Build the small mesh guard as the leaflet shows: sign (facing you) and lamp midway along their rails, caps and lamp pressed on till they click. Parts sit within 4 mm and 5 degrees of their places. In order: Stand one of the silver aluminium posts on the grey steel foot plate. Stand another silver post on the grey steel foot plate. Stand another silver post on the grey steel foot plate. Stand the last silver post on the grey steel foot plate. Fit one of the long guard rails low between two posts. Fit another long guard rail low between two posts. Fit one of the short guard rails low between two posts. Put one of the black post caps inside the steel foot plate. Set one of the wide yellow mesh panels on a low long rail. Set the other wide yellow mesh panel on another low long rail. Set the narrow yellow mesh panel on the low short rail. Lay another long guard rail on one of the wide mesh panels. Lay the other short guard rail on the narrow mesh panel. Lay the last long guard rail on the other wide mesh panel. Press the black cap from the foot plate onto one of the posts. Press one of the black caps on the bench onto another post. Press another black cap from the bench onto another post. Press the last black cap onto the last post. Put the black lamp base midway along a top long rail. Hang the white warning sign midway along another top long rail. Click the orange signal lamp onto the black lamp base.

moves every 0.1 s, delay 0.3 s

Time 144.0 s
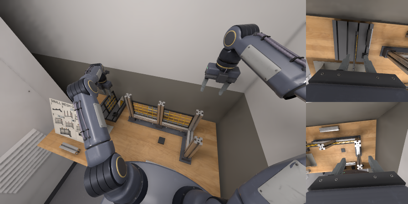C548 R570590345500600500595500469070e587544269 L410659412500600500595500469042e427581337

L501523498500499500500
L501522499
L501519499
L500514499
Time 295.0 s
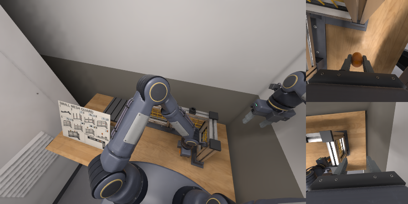C548 R616612315500600500595500470060e590538243 L547680306500600500478500402033e499560319

L501448507
L504449513500501500500
L507451519
L510459529500502500500
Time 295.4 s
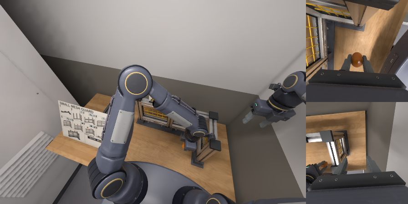C548 R616612315500600500595500470060e590538243 L548656307500600500478500402033e486550315

L512466538500502500500
L514472543500502500500
L515475545500502500500
L515476545500503500500
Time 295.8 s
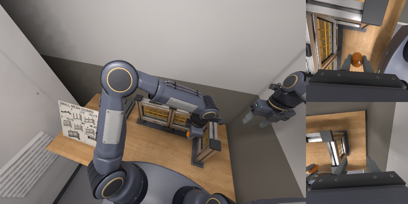C548 R616612315500600500595500470060e590538243 L551636316500600500476500403033e479547314

L515476545501503500500
L515480544501502500500
L513488540501502500500
L508504526e514518512
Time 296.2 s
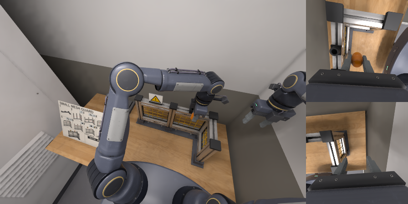C548 R616612315500600500595500470060e590538243 L558624335500600499472499404033e482551319

L503518510
L500515502
L498505500500500499500
hold
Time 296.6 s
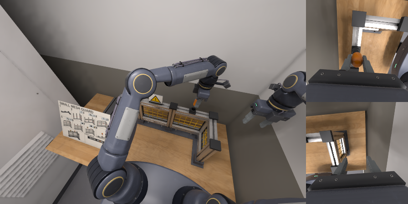C548 R616612315500600500595500470060e590538242 L563619351500600499470499405033e491559323

hold
hold
hold
hold
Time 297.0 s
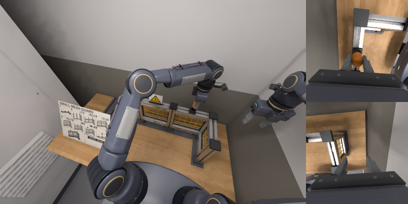C548 R616612315500600500595500470060e590538242 L564624353500600500470500405033e490560325

L497503498
L496507498
L496509499
L498510499
L498511499500501500500
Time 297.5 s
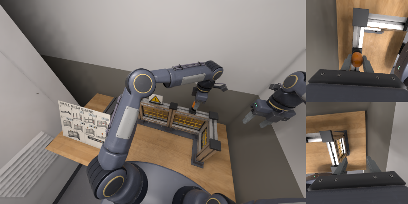C548 R616612315500600500595500470060e590538242 L563625352500600500469500405033e490560325

L499510500
L499506500
hold
hold
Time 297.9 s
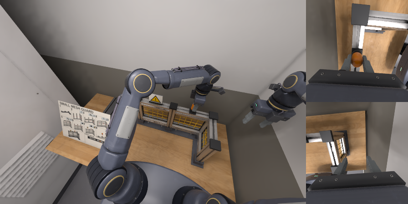C548 R616612315500600500595500470060e590538242 L563630352500600500469500405033e489561326

L498504499
L498507499
L498510499
L498512499
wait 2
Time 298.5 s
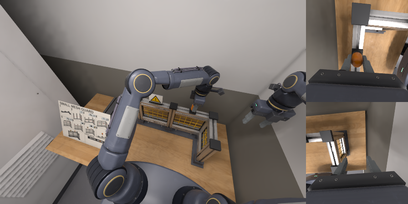C548 R616612315500600500595500470060e590538243 L563631352501600500469500405033e490561326

L498508499
L498503499
L498499499
L498496499
L498495498
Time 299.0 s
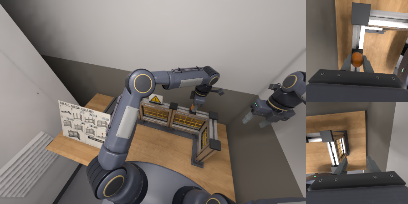C548 R616612316500600500595500470060e590538243 L563631353501600500469500405033e490562326

hold
hold
hold
hold
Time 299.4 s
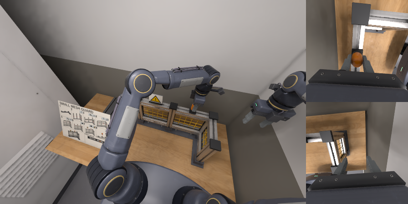C548 R616612315500600500595500470060e590538242 L563630352500600500469500405033e490561326

L499502499
L499504500500500500527
hold
hold
hold
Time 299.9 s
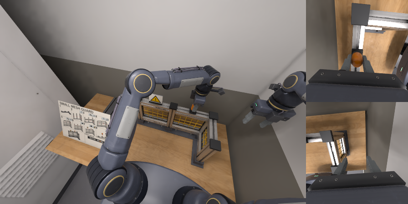C548 R616612315500600500595500470060e590538242 L563630352500600500469500405033e490561326

hold
hold
hold
hold
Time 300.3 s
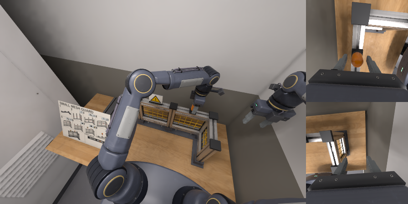C548 R616612315500600500595500470060e590538242 L563631352500600500469500405060e490561326

L499485499
L498470498
L497460494
L495461488
L491469475
L487479463
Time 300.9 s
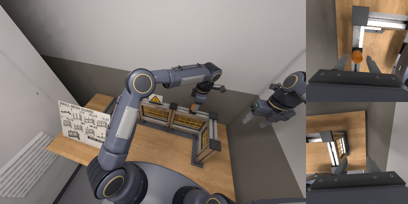C548 R616612315500600500595500470060e590538242 L563624352500600500469500405060e489560324

L485485456
L485486456
L486487458
L486487460
